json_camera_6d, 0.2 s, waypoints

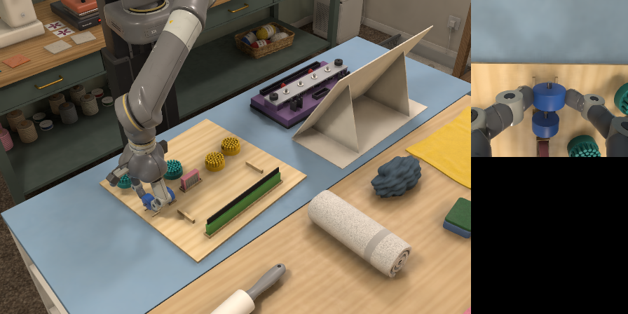R -216 101 1287, -5 71 70, -71 -52 48, 32, tips 0 -29 175, 30 103 172, 0 26 178, -30 103 173. Base. Camera 1808, -4 -77 -64
{"arm": {"position": [-0.216, 0.101, 1.287], "rotation": [-0.704, 0.473, -0.530, -0.709, -0.516, 0.482], "gripper": 0.032, "thumb": [0.000, -0.029, 0.175], "index": [0.030, 0.103, 0.172], "middle": [0.000, 0.026, 0.178], "ring": [-0.030, 0.103, 0.173]}, "base": [0.000, 0.000, 0.000]}

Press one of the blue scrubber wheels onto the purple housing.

{"arm": {"position": [-0.213, 0.070, 1.268], "rotation": [-0.710, 0.469, -0.525, -0.702, -0.520, 0.486], "gripper": 0.017, "thumb": [0.000, -0.013, 0.171], "index": [0.030, 0.098, 0.176], "middle": [0.000, 0.002, 0.169], "ring": [-0.030, 0.097, 0.175]}, "base": [0.000, 0.000, 0.000]}
